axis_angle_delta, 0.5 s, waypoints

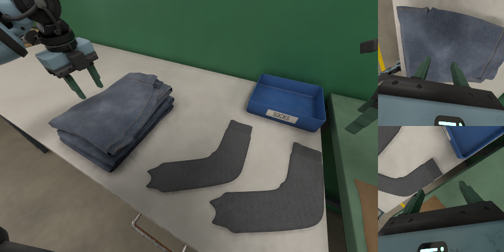R 557 -337 981, 9 2 -100, 77 -64 6, 85. L 564 371 979, 10 -1 -100, 93 -36 10, 50. Base. Head 10 45. Camera 221 14 1223, 70 12 -71, 17 -98 0

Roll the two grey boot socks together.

right position: 0.2 0.6 -2.2; rotation: 0.07 0.41 0.91 3.7; gripper: 8.0
left position: -5.7 -8.8 -0.1; rotation: 0.06 0.22 -0.97 12.7
base: 0.0 0.0 0.0
head: -0.1 0.1
